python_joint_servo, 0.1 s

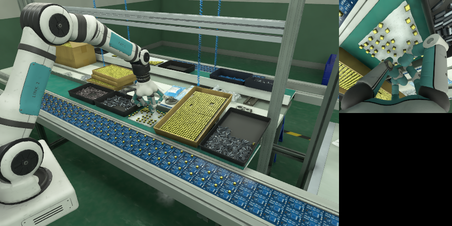R joints -20 26 95 -6 53 7, 614 178 37, 11 -4 -99, 96 27 10, 30, tips 0 28 100, 26 -9 109, 8 11 147, -16 21 108, -14 -4 147. Torso joints 471. Base. Camera 77 -656 565, 54 69 -49, 78 -62 -2
arm.servo_j([-0.342, 0.462, 1.665, -0.097, 0.920, 0.121])
arm.gripper.move(0.030)
arm.move_thumb(0.000, 0.028, 0.100)
arm.move_index(0.026, -0.009, 0.109)
arm.move_middle(0.008, 0.011, 0.147)
arm.move_ring(-0.016, 0.021, 0.108)
arm.move_little(-0.014, -0.004, 0.147)
torso.move(0.471)
base.move(0.000, 0.000, 0.000)

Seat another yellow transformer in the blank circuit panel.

arm.servo_j([-0.342, 0.467, 1.667, -0.097, 0.915, 0.113])
arm.move_ring(-0.016, 0.022, 0.108)
